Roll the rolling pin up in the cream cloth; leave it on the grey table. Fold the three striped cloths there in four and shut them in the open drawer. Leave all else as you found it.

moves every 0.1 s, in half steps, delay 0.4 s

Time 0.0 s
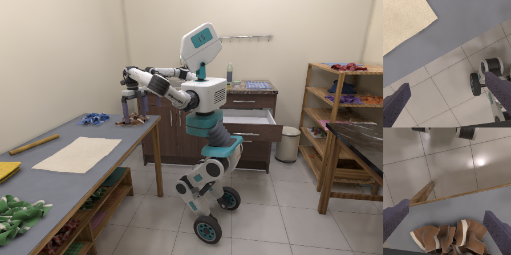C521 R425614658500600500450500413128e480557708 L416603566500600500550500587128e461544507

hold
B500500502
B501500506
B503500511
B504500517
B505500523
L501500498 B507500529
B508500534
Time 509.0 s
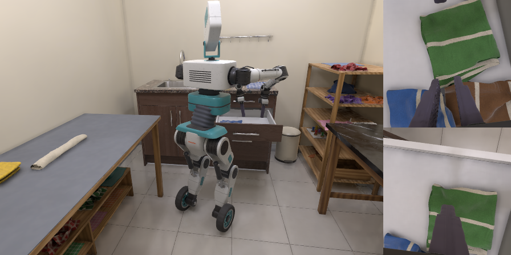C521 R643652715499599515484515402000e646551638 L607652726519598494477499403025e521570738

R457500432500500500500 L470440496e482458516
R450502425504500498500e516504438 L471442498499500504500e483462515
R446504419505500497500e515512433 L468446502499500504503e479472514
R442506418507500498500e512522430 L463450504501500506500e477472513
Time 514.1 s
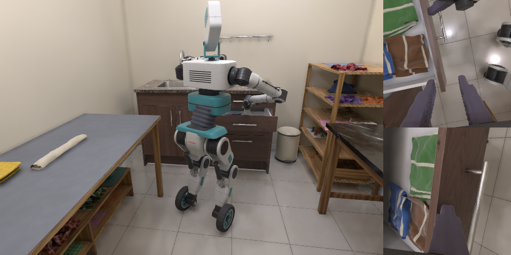C521 R613659731511576564487565425000e642586624 L564599732507600499477500403040e487541752

R499498573511500499500e472506545
R499498573511500499500
R500500571508498499500
R498500570508498499500
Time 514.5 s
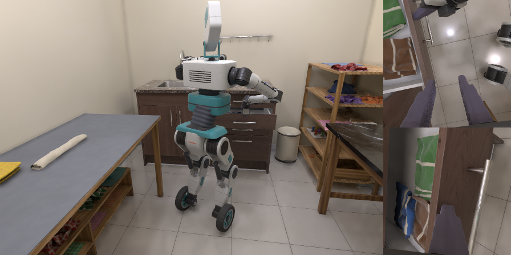C521 R614659744512571569489570430000e638588632 L564599732507600499477500403040e487541752

R498500564510500497500
R497500562508500499500
R498500554508498499500e466496540
R497500549507498498500e469496536
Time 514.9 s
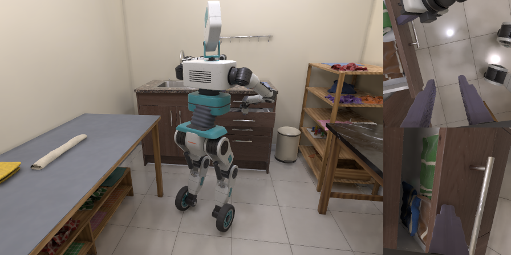C521 R615659759512567574489575434000e631590641 L564599732507600499477500403040e487541752

R499500540506500499500e469500529
R498500532
R498500519503500500500
hold
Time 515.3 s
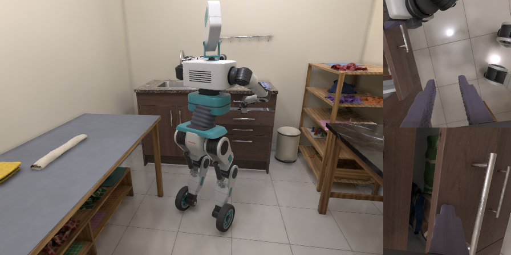C521 R616659771513562577490578439000e624590650 L564599732507600499477500403040e487541752

hold
L500502500
R495498503 L500506500
Re507504501 L500512500e503512500
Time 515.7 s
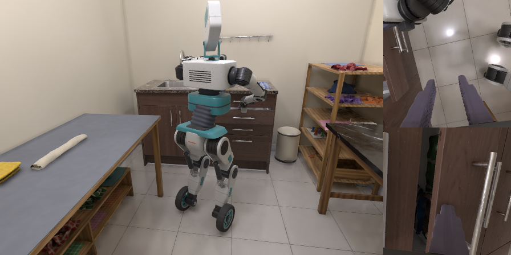C521 R617659776513560579490580441000e619590655 L564599732507600499477500403040e487541752

Re513510500 L500520500e503520500
Re514514498 L500526500e503526500
Re515516497 L499530502e502530501
Re517518498 L499534502e500536500
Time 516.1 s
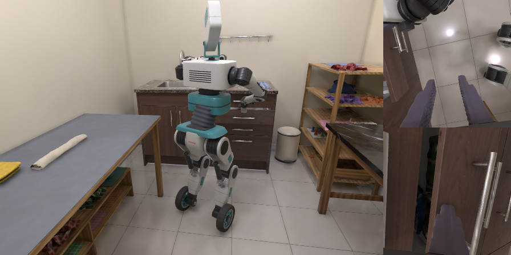C521 R616659776513560579490580441000e619590655 L564600732507600499477500403040e487541752

Re517518498 L500536500e503538500
Re517518498 L502538501e503538500
Re514518498 L500538500e503538500
Re511516499 L500534500e503534500
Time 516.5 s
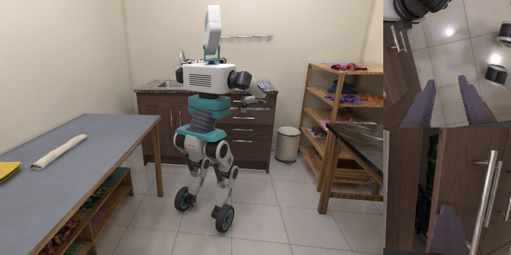C521 R616659776513560579490580441000e622593654 L564606732507600499477500403040e487547752

R502500501e510514500 L500530500e503530500
Re507512501 L500524500e501524498
Re504510501 L500516500e501516498
L500508500
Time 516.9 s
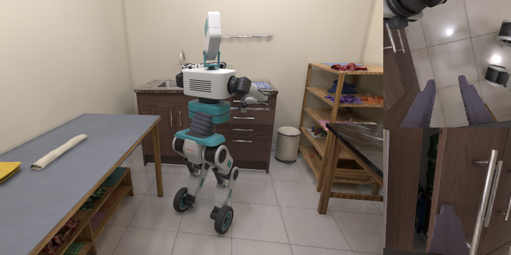C521 R616659776513560579490580441000e626598653 L564614732507600499477500403040e487555752

hold
hold
hold
R504500508
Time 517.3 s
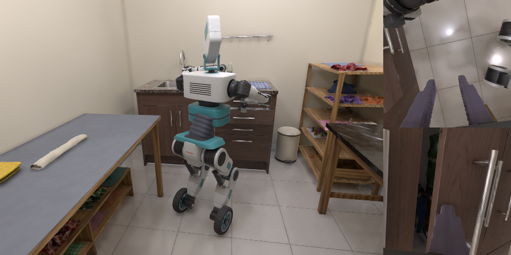C521 R616659776513560579490580441000e627600653 L564619732507600499477500403040e487561752

R504500514501500498500
R505500522
R506500525503500500500
R506502528
R506502528504502498500
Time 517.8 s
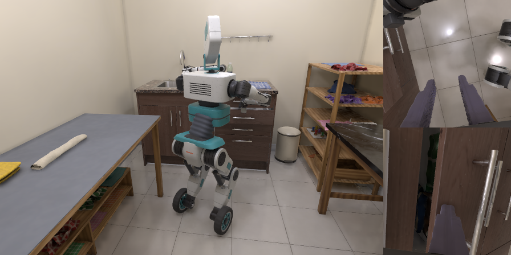C521 R616659777513560579490580441000e627600653 L564619732507600499477500403040e487561752

R506502528504502498500
R506502528503500500500
R507502523
R505502519
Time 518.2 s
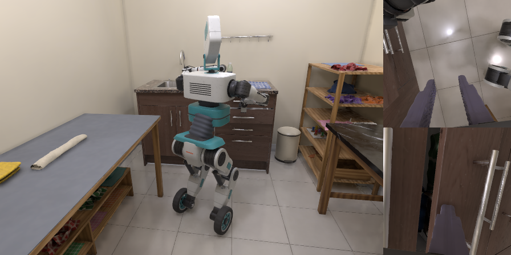C521 R616659781512559579490580441000e624600657 L564619732507600499477500403040e487561752

R505500517
R504500514
R504500514
R504500514
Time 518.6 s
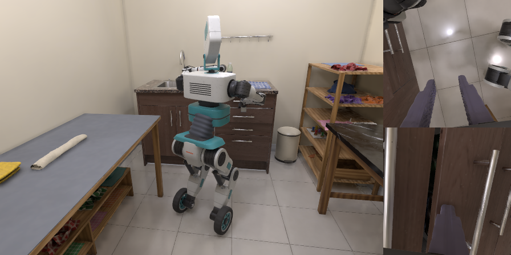C521 R617659787513558581491582443000e619600661 L564619732507600499477500403040e487561752

R501500511
R498502509
R501502506
R501500506
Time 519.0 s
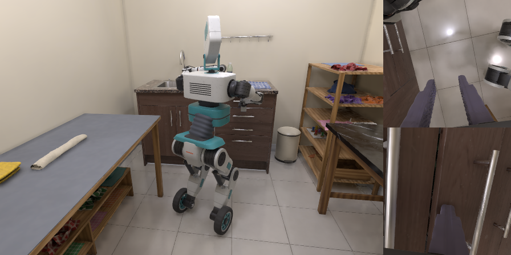C521 R618659790513558581491582443000e615599664 L564619732507600499477500403040e487561752

hold
hold
hold
hold
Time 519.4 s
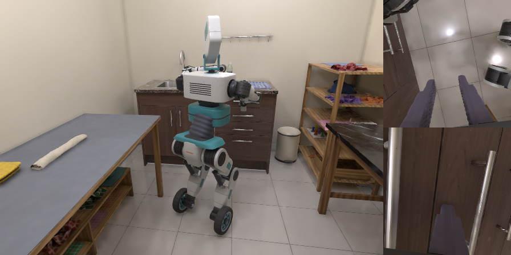C521 R618659792513558581491582443000e613598666 L564619732507600499477500403040e487561752

R500502503
hold
R499500504
R499500507
R501498508
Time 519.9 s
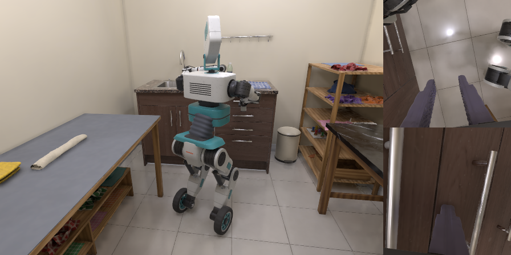C521 R619659793513558581491582443000e612598666 L564619732507600499477500403040e487561752

hold
hold
R499500492
R495498473500500500500
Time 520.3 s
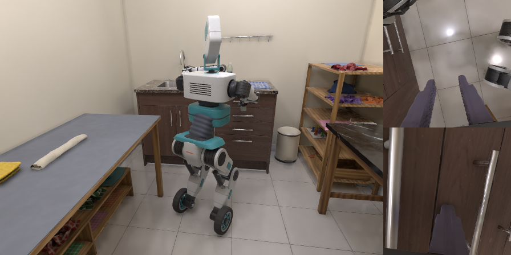C521 R619659794513558581491582443000e610598667 L564619732507600499477500403040e487561752

R493500454496500502500e560498463
R492496443494500501500
R490498436494500501500
R489498433494500501500
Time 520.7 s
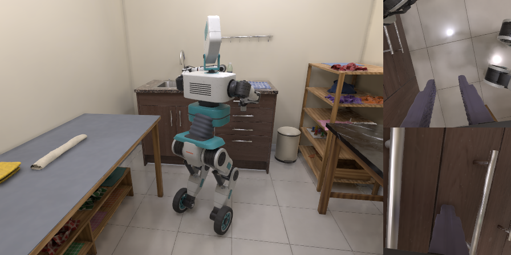C521 R618659792513558581491582443000e611598667 L564619732507600499477500403040e487561752

R489496433492500501500
R490496436490500503510e541488461
R492492435488500503508e539482464
R495488432486500502519e537476466
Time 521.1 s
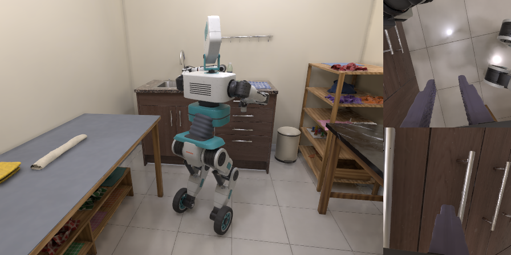C521 R616659779513561579490580440000e624599657 L564619732507600499477500403040e487561752

R499478430482500504500e536464470
R501472427479500504529
R504468427476498504500
R506466428476498504540
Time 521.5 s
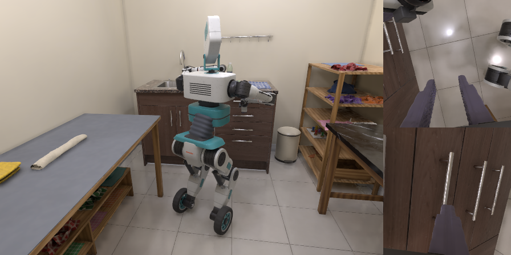C521 R615657767512565575489576435000e633597648 L564619732507600498477500403040e487561752

R508464432476500504540
R507468439476500504540
R506472451482500504525
R506480464486500502500
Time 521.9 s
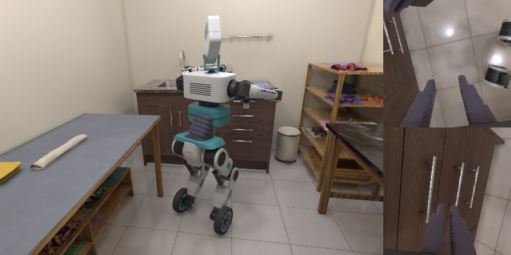C521 R615652751511575565488566426010e641590641 L564619732507600499477500403040e487561752

R502490481e504480498
R499496494
R501500498499500502500
hold
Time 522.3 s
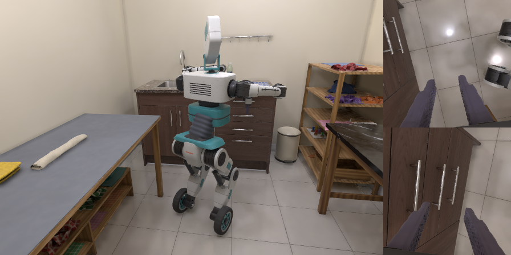C521 R617644737509585552486552416060e645582636 L564619732507600499477500403040e487561752

R500500500
hold
hold
hold
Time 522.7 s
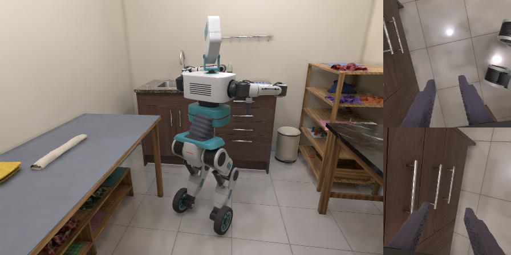C521 R617643736508586550486550415060e646580636 L564619732507600499477500403040e487561752

hold
hold
hold
hold
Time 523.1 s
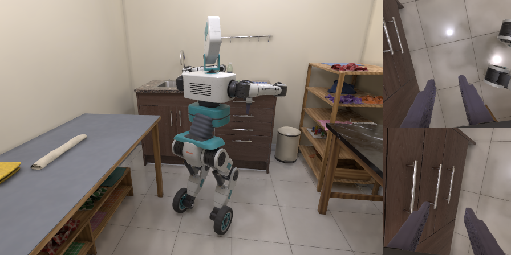C521 R617643736508587550486550415060e646580636 L564619732507600499477500403040e487561752

hold
hold
hold
hold
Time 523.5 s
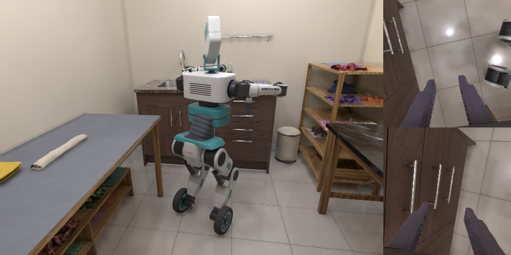C521 R617643736508587550486550415060e646580636 L564619732507600499477500403040e487561752

done
